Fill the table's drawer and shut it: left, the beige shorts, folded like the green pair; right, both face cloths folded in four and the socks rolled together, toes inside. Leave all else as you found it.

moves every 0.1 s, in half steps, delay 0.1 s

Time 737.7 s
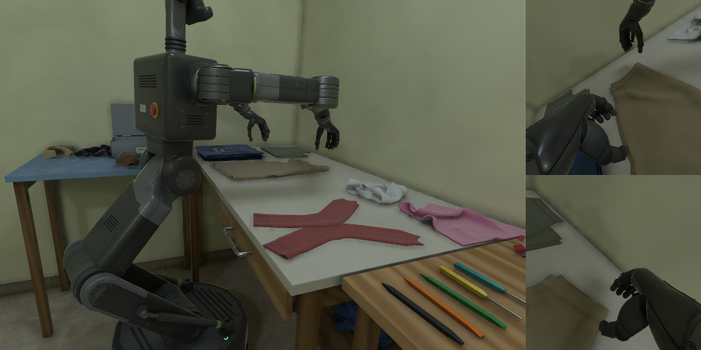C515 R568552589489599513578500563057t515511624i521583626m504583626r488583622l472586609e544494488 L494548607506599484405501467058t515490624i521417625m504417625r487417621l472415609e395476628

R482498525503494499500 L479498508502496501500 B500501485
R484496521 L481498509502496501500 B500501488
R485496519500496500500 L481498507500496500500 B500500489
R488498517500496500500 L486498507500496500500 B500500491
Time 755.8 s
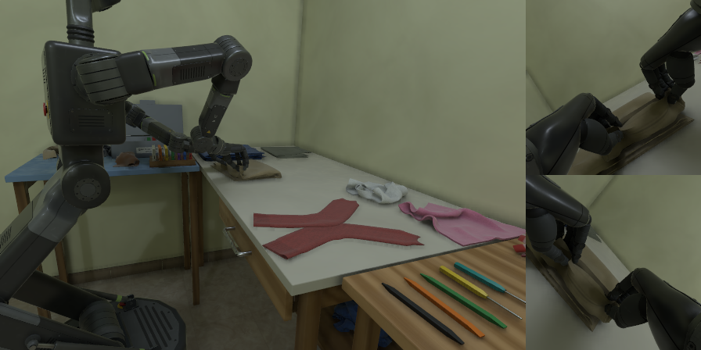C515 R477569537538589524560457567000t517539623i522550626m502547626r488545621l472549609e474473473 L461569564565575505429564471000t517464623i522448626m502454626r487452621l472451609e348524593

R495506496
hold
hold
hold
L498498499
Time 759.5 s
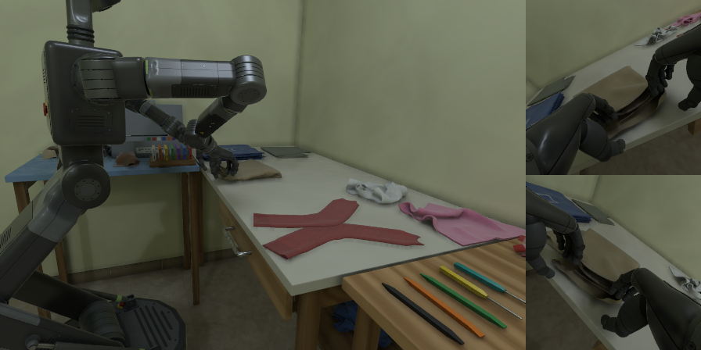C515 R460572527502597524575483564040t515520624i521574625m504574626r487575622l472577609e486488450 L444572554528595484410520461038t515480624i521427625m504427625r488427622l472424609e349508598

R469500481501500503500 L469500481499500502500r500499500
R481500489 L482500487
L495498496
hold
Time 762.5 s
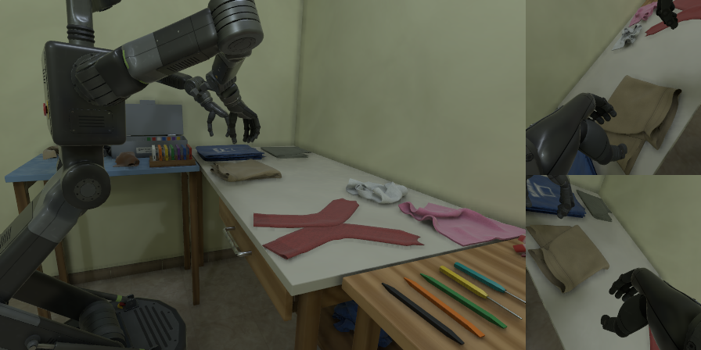C515 R479535506499600501565500576040t515520624i521574625m504574626r487575622l472577609e482462413 L452539571500600499400500501052t515487624i521420625m504420625r487419622l472417609e355473597

R499498497
R499498497
R494500499501502503500
R485502504504504511500
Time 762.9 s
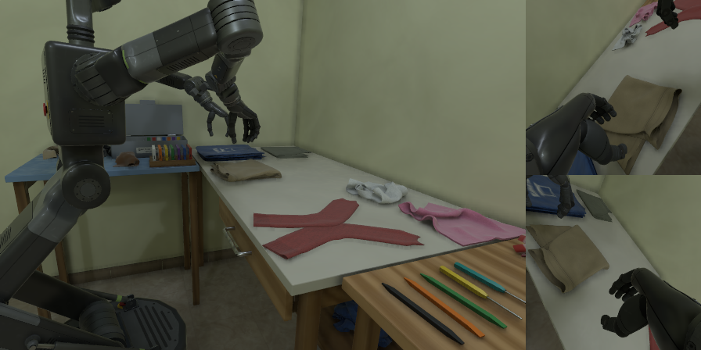C515 R479534506499600500565500576040t515520624i521574625m504574626r487575622l472577609e482462413 L452539571500600500400500501052t515487624i521420625m504420625r487419622l472417609e355473597

R476504509507506519500
R469504510510508526500
R458504514511512534500
R451502517514516542500
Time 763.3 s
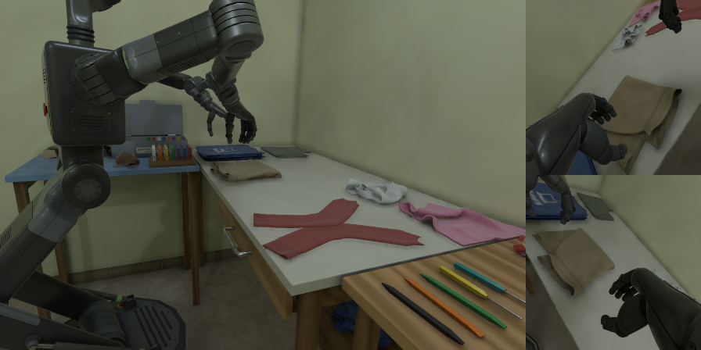C515 R475535508488599505568505574040t515520624i521574625m504574626r487575622l472577609e483464413 L452539571500600499400500501052t515487624i521420625m504420625r487419622l472417609e355473597

R444498523517518549500e505518498
R440492526520522557500e505520494
R437482528519528566500
R437472533520532573500
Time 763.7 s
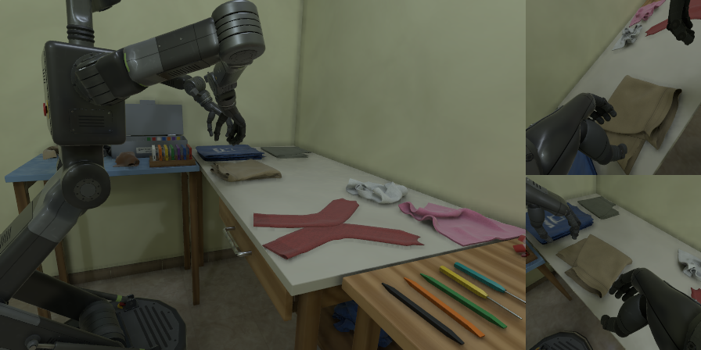C515 R462535513457588519572521566040t515520624i521574625m504574626r487575622l472577609e484468412 L452539571500600499400500501052t515487624i521420625m504420625r487419622l472417609e355473597

R442460535521536580500
R452448538520540586500
R465436539519544594500
R482426540518548600500
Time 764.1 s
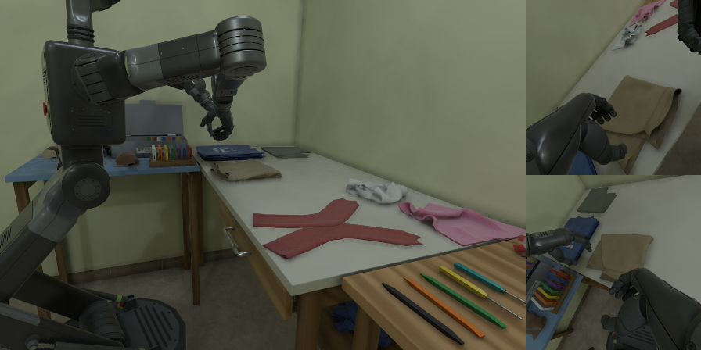C515 R449526521425549544566553553040t515520624i521574625m504574626r487575622l472577609e485475411 L452540571500600499400500501052t515487624i521420625m504420625r487419622l472417609e355473597

R502422538517552609500
R529422533515554612500
R556424527513556616500
R579434519512558618500
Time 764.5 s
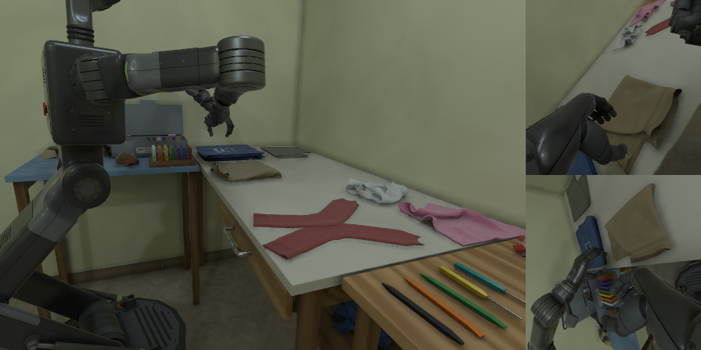C515 R450508530435485574528586542040t515520624i521574625m504574626r487575622l472577609e486484408 L452539571500600499400500501052t515487624i521420625m504420625r487419622l472417609e355473597

R601450509512560624500
R622472496513560627500
R635494482514562625500
R641516465515562621500e489542475
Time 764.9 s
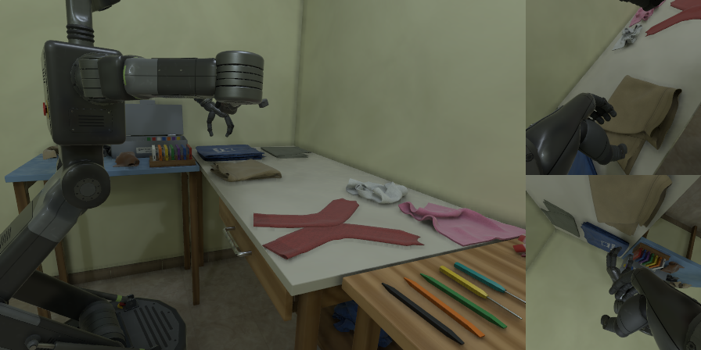C515 R473496534504449586468581550040t515520624i521574625m504574626r487575622l472577609e485491403 L452539571500600499400500501052t515487624i521420625m504420625r487419622l472417609e355473597

R641534450516564619500e487542475
R638552438515566612500e487536475
R627558428515566603500e489528482
R610562423511564591500e489522480
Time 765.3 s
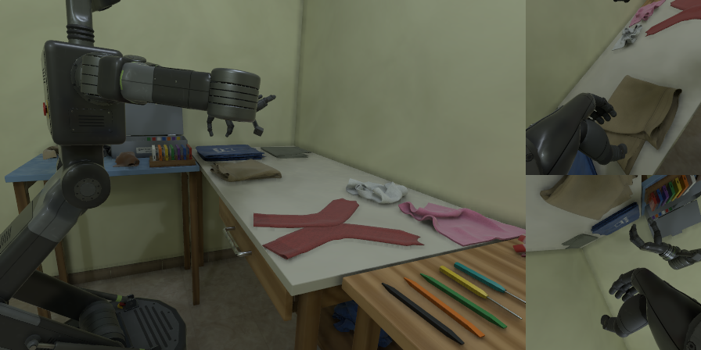C515 R506504524575477562447534577040t515520624i521574625m504574626r487575622l472577609e483498398 L452539571500600500400500501052t515487624i521420625m504420625r487419622l472417609e355473597

R596562419509562581500e490516482
R582556416507558571500e491512485
R567552416505552566500e491510485
R550544419501546562500e493510490
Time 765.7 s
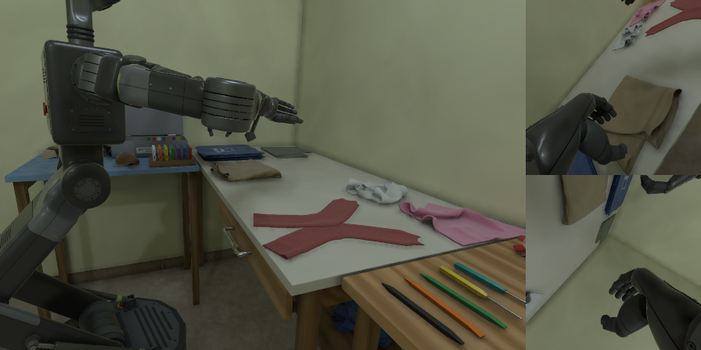C515 R528519506593528523475503597040t515520624i521574625m504574626r487575622l472577609e480502394 L452539571500600500400500501052t515487624i521420625m504420625r487419622l472417609e355473597

R536536426499540556500e495506491
R522530433499534555500e495502491
R508524440500528553500e495502491
R495516447500522553500e496502494
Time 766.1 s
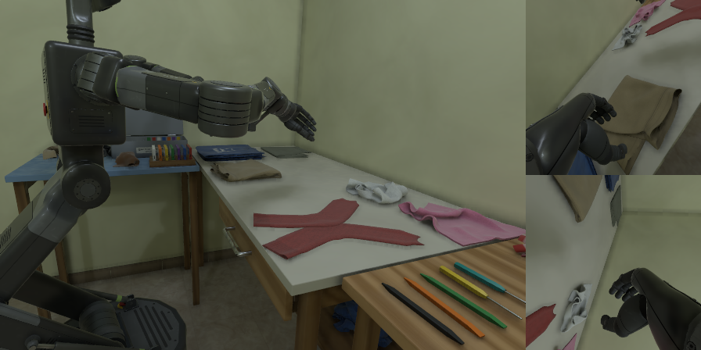C515 R537529489576564497505499600040t515520624i521574625m504574626r487575622l472577609e479503392 L452540571500600500400500501052t515487624i521420625m504420625r487419622l472417609e355473597

R487512457502516549500e496504494
R480506462503512546500e496504494
R475500467504508544500e496502494
R473494472505504542500e496502494
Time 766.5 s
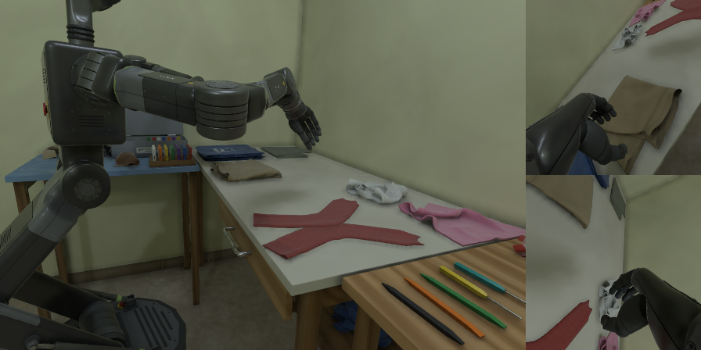C515 R534533479548587490517502598040t515520624i521574625m504574626r487575622l472577609e478504390 L452539571500600500400500501052t515487624i521420625m504420625r487419622l472417609e355473597

R471488478507502538500e497500497
R469488481507500534500e497502497
R472484485506498529500e497502497
R473484488507498527500e499502497
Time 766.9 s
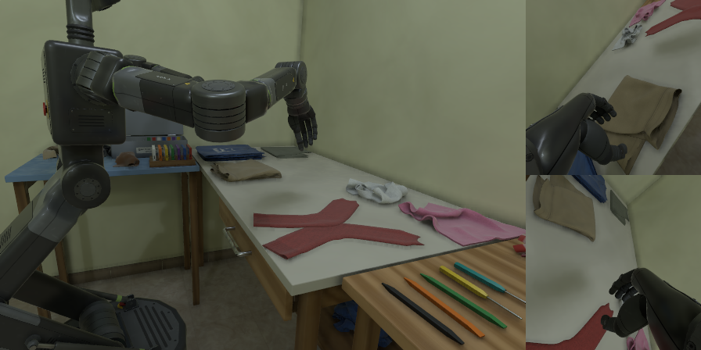C515 R527533474522597493518503598040t515520624i521574625m504574626r487575622l472577609e477504389 L452539571500600500400500501052t515487624i521420625m504420625r487419622l472417609e355473597

R476484489507498523500
R480484491505496518500
R483484494505496513500
R485488495504498511500
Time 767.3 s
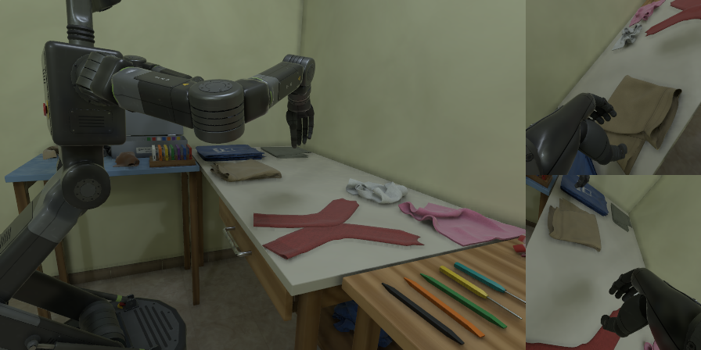C515 R522530472506600498516501599040t515520624i521574625m504574626r487575622l472577609e477504388 L452539571500600500400500501052t515487624i521420625m504420625r487419622l472417609e355473597

R488492497503498508500
R494494499
hold
hold
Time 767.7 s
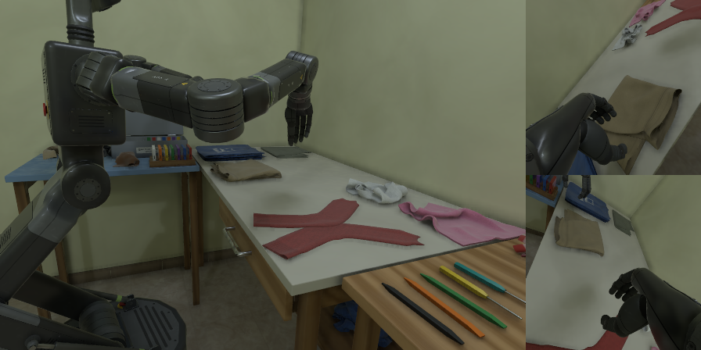C515 R520529471500600500514500599040t515520624i521574625m504574626r487575622l472577609e477504387 L452539571500600500400500501052t515487624i521420625m504420625r487419622l472417609e355473597

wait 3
R497496501
R497494503
hold
hold
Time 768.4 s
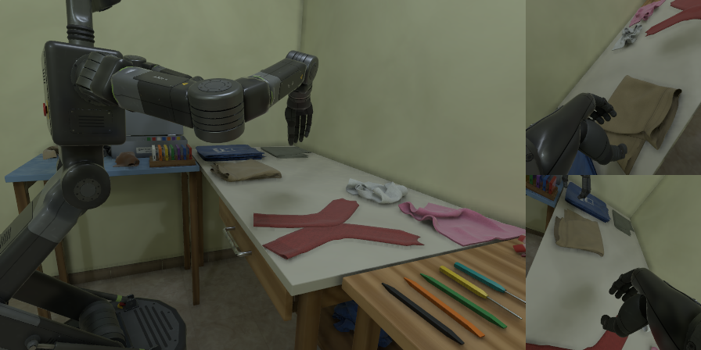C515 R520528471500600500514500599040t515520624i521574625m504574626r487575622l472577609e477504388 L452539571500600500400500501052t515487624i521420625m504420625r487419622l472417609e355473597

hold
B501500498
B504499491
B508497482
B512495471
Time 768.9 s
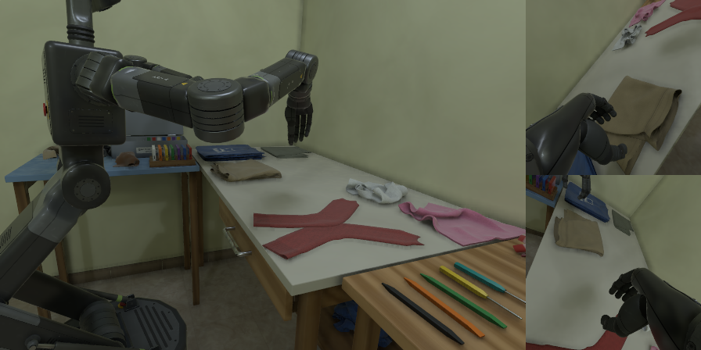C515 R520528470500600500515500599040t515520624i521574625m504574626r487575622l472577609e477504387 L453539570500600500400500502052t515487624i521420625m504420625r487419622l472417609e357473597

B515493462
B519491453
B523490445
B526488437
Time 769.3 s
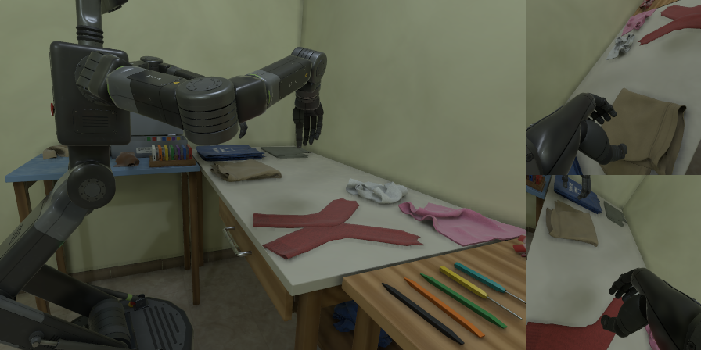C515 R526528456500600500525500597040t515520624i521574625m504574626r487575622l472577609e474504377 L470539562500600499401500512052t515487624i521420625m504420625r487419622l472417609e377473599

B528487430
B530486426
B532485422
R498498499 B533484418
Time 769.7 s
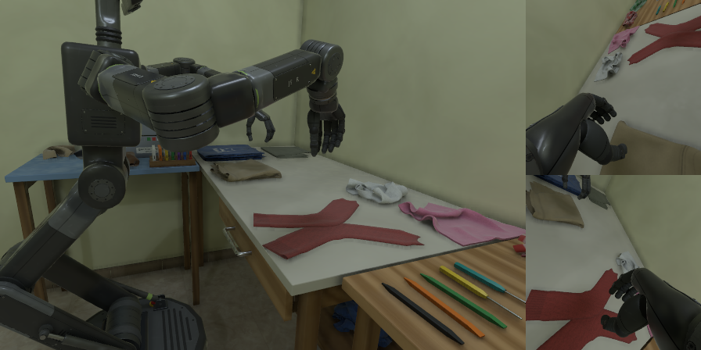C515 R533528428500600500544500590040t515520624i521574625m504574626r487575622l472577609e466504361 L498540543500600500405500532052t515487624i521420625m504420625r487419622l472417609e414473597

B534484415
B534484416
B534484416
B533484417
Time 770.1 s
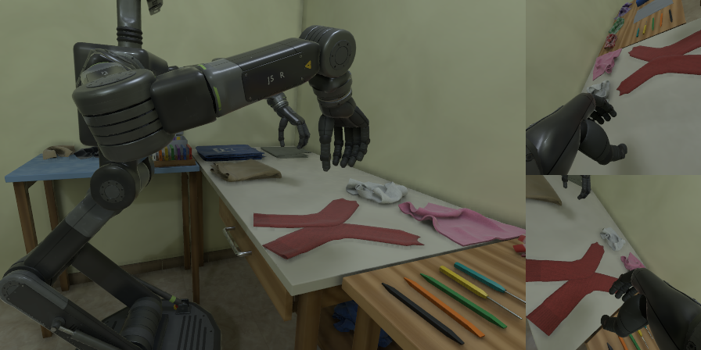C515 R533528392500600500564500577040t515520624i521574625m504574626r487575622l472577609e452504343 L527540512499600500415500553052t515487624i521420625m504420625r487419622l472417609e459473585

B532485421
B531485425
B528487432
B525488437
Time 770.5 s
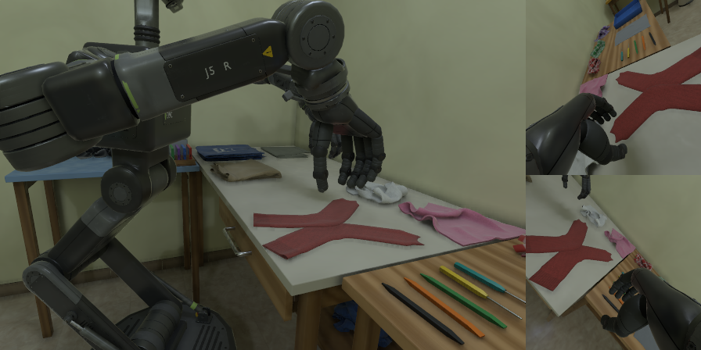C515 R526528358500600500580500560040t515520624i521574625m504574626r487575622l472577609e436504329 L548539477499600500430500571052t515487624i521420625m504420625r487419622l472417609e498473564

B522490444
B520491452
B516493462
B512495472
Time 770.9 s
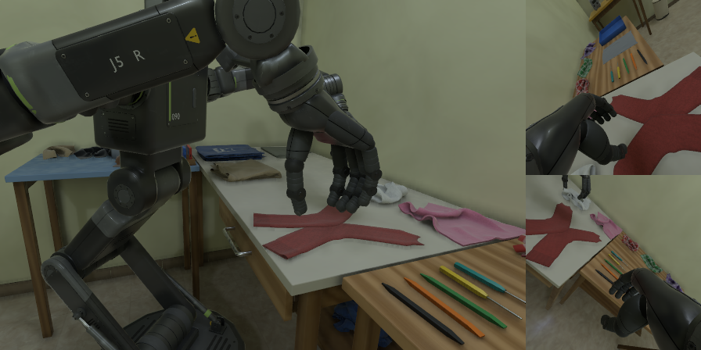C515 R515528335500600500589500546040t515520624i521574625m504574626r487575622l472577609e421504322 L556539448500600500443500582052t515487624i521420625m504420625r487419622l472417609e522473543

B507497481
B504499490
hold
hold
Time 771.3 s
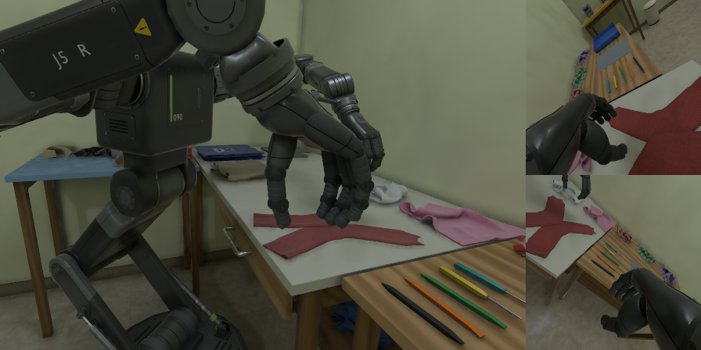C515 R510528328500600500592500540040t515520624i521574625m504574626r487575622l472577609e416504320 L559539438499600500448500585052t515487624i521420625m504420625r487419622l472417609e530473534

hold
hold
L501500516500508500500
L504500535500518500500
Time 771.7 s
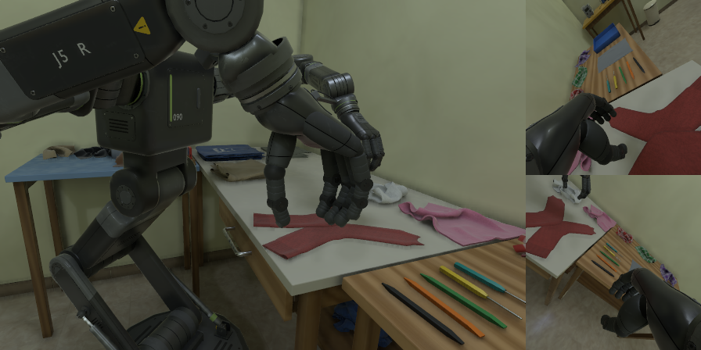C515 R510528328500600500592500540040t515520624i521574625m504574626r487575622l472577609e416504320 L559539438500600500448500585052t515487624i521420625m504420625r487419622l472417609e530473534

L505502546500524500500
L505504546498526499500
L505508546498526499500
L507510547500528500500
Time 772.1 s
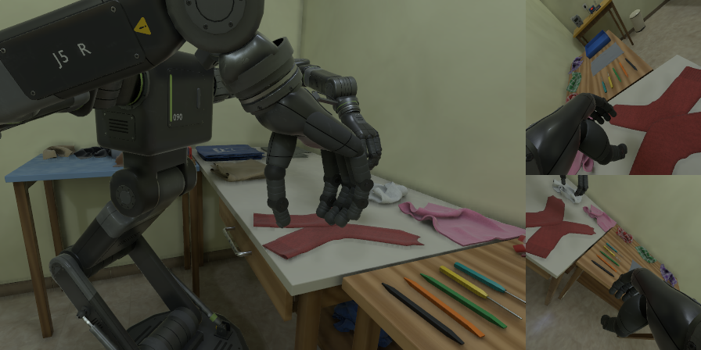C515 R510528328500600500591500540040t515520624i521574625m504574626r487575622l472577609e416504320 L560540446500600500462500592052t515487624i521420625m504420625r487419622l472417609e528477541

L507514547500530500500
L505518546500530500500
L505522546500530500500
L507524547500532500500
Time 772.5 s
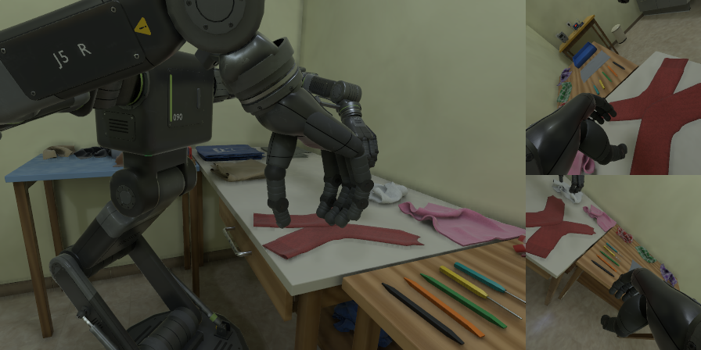C515 R511528328500600500592500540040t515520624i521574625m504574626r487575622l472577609e417504320 L561543455500600500481500598052t515487624i521420625m504420625r487419622l472417609e525483548

L506528545500534500500e496518509
L507532543500534500500e498518505
L506532540501532498500
L506536540501530498500
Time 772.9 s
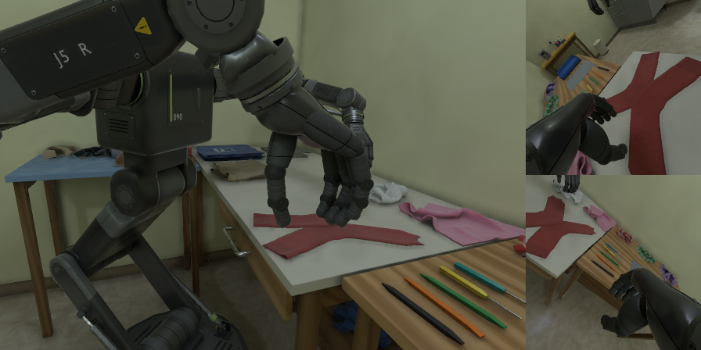C515 R511528328500600500592500540040t515520624i521574625m504574626r487575622l472577609e417504320 L563549464500600500505501600052t515487624i521420625m504420625r487419622l472417609e524487551

L505536537500530500500
L506538536500532500500
L506538531500530500500
L506540531502528501500
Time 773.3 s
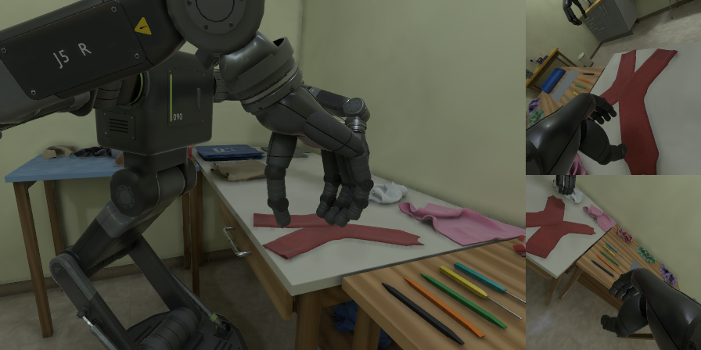C515 R511528328500600500592500540040t515520624i521574625m504574626r487575622l472577609e416504320 L564557472500600499527501596052t515487624i521420625m504420625r487419622l472417609e524493550

L505546527503524499500
L504556524501522498500
L503560521500520500500e508522482
L502554519500518500500
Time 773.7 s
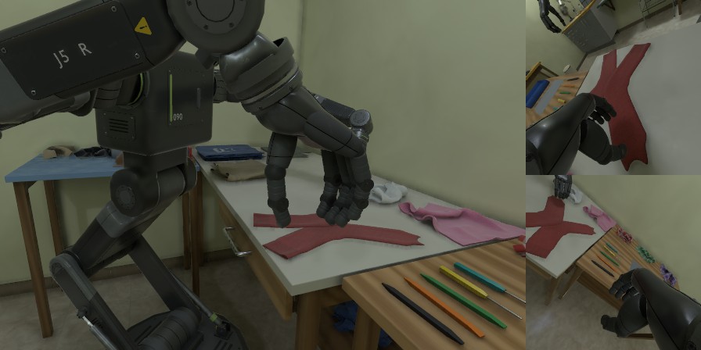C515 R511528328500600500592500540040t515520624i521574625m504574626r487575622l472577609e416504320 L566568477500600500544500590052t515487624i521420625m504420625r487419622l472417609e525498547

L501532512
L498510504
hold
hold
